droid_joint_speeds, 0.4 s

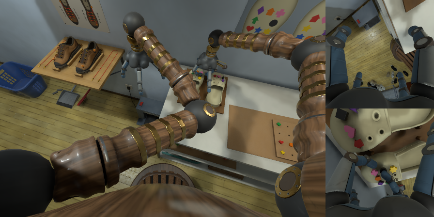R joints 33 85 -114 71 94 -65 -61, 798 -252 95, 0 1 -100, -15 99 1, 22, tips 0 -23 163, 146 0 158, 0 19 158, -144 0 159. L joints -63 67 80 110 -70 -107 48, 632 127 258, 0 0 -100, 0 -100 0, 195, tips 0 110 179, 110 0 179, 0 -110 179, -110 0 179. Torso joints 430. Base. Camera 102 1 856, 48 2 -87, 4 -100 0

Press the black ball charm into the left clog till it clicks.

[-0.01, -0.01, 0.00, -0.03, 0.00, 0.00, -0.02, 0.83, 0.000, 0.000, 0.000, 0.000, 0.000, 0.000, -0.001, 0.014, 0.012, 0.000, 0.000, 0.000, 0.00, 0.00, 0.00, -0.01, 0.00, 0.00, 0.00, 0.00, 0.000, 0.000, 0.000, 0.000, 0.000, 0.000, 0.000, 0.000, 0.000, 0.000, 0.000, 0.000, -0.001, 0.000, 0.000, 0.000]
